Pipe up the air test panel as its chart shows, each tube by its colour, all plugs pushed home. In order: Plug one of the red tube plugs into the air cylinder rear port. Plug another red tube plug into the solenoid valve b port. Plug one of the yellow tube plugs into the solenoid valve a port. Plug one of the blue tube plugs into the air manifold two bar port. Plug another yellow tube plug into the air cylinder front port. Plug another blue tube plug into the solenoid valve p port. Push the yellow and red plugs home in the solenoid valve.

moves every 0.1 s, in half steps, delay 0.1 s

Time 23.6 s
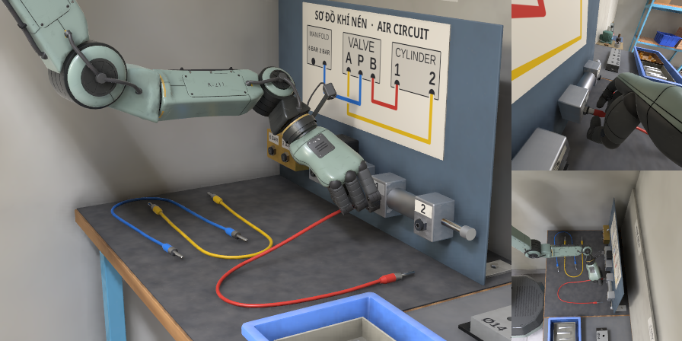C517 R545622588541589518540500408011t522535629i523577630m508553586r487549578e434555560

R485466485m500500501
R484470457m500500501
R490480429500498498500
R497492410500496498500
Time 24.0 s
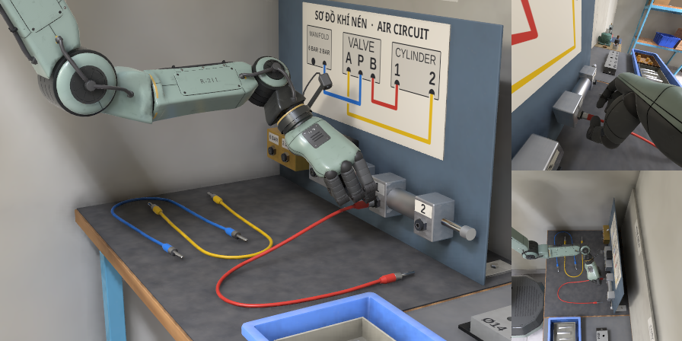C517 R543616584541589518540500408011t522535629i523577631m508553589r487549580e430558556

R501502400500494498500
R501516400500494498500
R499528404500494498500
R498546416500496498500
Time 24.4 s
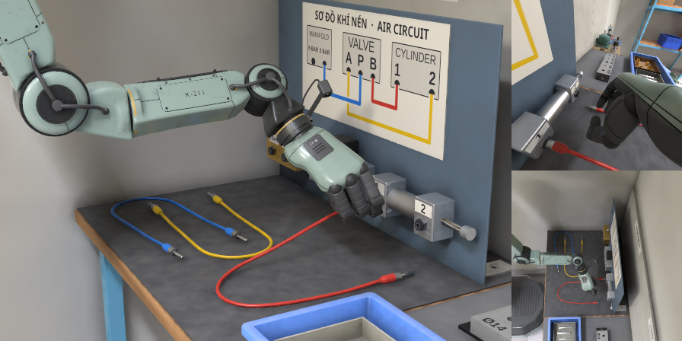C517 R542616563541589520544500410011t522535629i523577631m508553589r487549580e422562546

R495558432500496498500
R496552452
R496538468500498500500
R497520484
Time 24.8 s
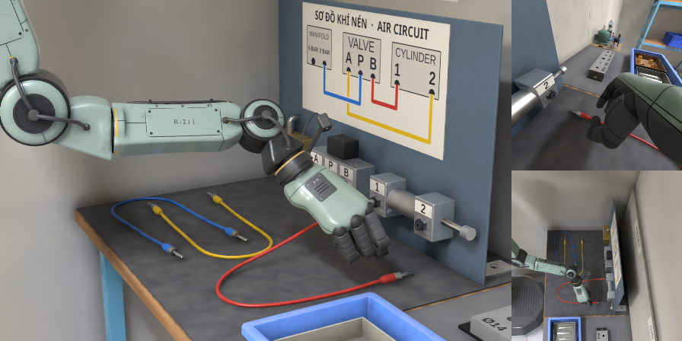C517 R542627547541588522547500412011t522535629i523577631m508553589r487549580e418564541

hold
R500500500
hold
R502502502
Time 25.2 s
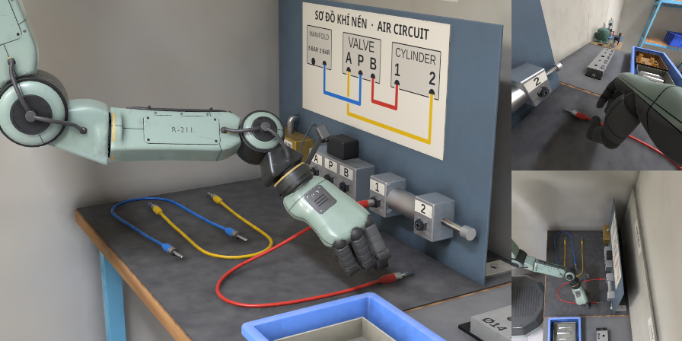C517 R541630545541588522547500412011t522535629i523577631m508553589r487549580e418564540

R514510507500502500500
R523520511500506498500
R529528513500506500500
R531528516500506500500
